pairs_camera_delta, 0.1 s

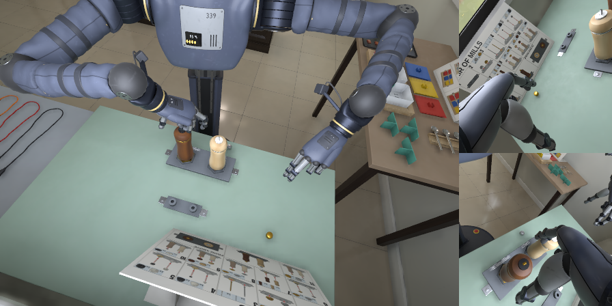R -140 -84 655, -16 43 89, 97 -8 21, 96, tips 15 -13 123, 24 106 124, 6 107 125, -10 40 65, -22 39 59. L 206 33 626, -9 55 83, 76 -51 41, 96, tips 15 12 123, 24 -105 124, 6 -106 125, -10 -40 66, -21 -39 60. Base. Camera 711, 9 -55 -83

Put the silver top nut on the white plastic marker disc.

R: position x=+2 y=-9 z=+2 rotation rx=-0.6 ry=+0.9 rz=+0.5 thumb thumb_x=+0 thumb_y=+7 thumb_z=+2 index index_x=+0 index_y=-4 index_z=+1 middle middle_x=+0 middle_y=-3 middle_z=+0 ring ring_x=+0 ring_y=+0 ring_z=+0 little little_x=+0 little_y=+0 little_z=+0 | L: position x=+0 y=+0 z=+0 thumb thumb_x=+0 thumb_y=-6 thumb_z=+2 index index_x=+0 index_y=+3 index_z=+1 middle middle_x=+0 middle_y=+3 middle_z=+0 ring ring_x=+0 ring_y=+0 ring_z=+0 little little_x=+0 little_y=+0 little_z=+0 | base forward=+0 left=+0 turn_left=+0.0
